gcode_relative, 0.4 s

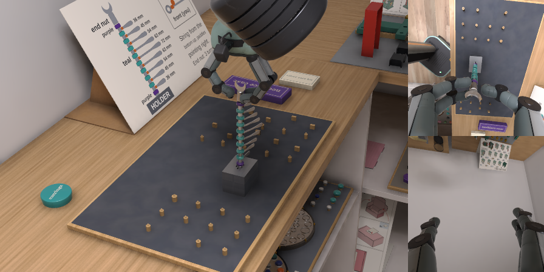R 102 -430 1647, 79 -46 -39, 52 85 5, 126, tips 0 -75 146, 12 74 147, -12 74 147. L 313 393 1011, 0 0 -100, 74 67 0, 14, tips 0 17 130, 12 -15 130, -12 -15 130. Base. Camera -568 797 1537, 80 -30 -53, -38 -92 -5

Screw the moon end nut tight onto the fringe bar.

T2 G91 G1 X-2.5 Y0.6 Z0.2 A0.0 B-0.1 C45.4 S14.3
